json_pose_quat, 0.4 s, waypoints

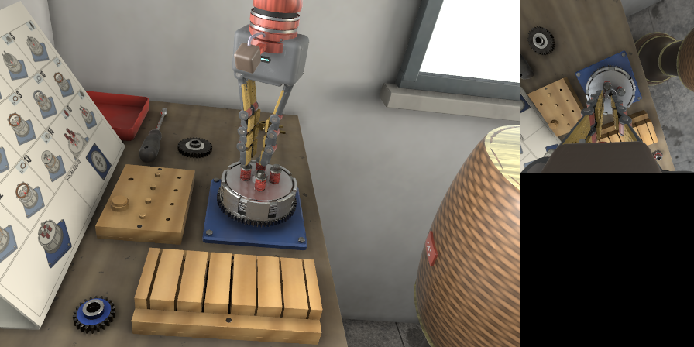R 510 14 945, 0 0 -100, -99 14 0, 15. Base. Camera 432 551 1256, 11 -83 -55, -97 -20 12
{"arm": {"position": [0.510, 0.014, 0.945], "rotation": [0.001, 0.656, -0.755, -0.001], "gripper": 0.015}, "base": [0.000, 0.000, 0.000]}

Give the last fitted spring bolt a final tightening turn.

{"arm": {"position": [0.477, 0.007, 0.940], "rotation": [0.001, 0.796, -0.606, 0.000]}}
